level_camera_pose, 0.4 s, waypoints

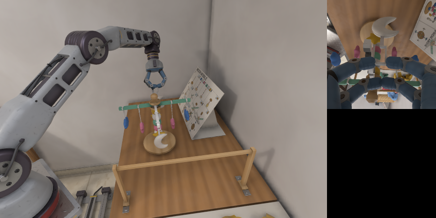R -62 365 791, 6 87 -50, 98 3 17, 13, tips 18 -15 131, 18 14 130, -18 6 130, -18 -6 130. Base. Camera 1382, -4 53 85, 100 8 0
R484591448506587450598503517013t500500500i500500500m500500500r500500500 B500500500

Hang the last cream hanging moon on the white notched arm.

R482591448504587451599504516000t500507496i500489495m500491495r500509495
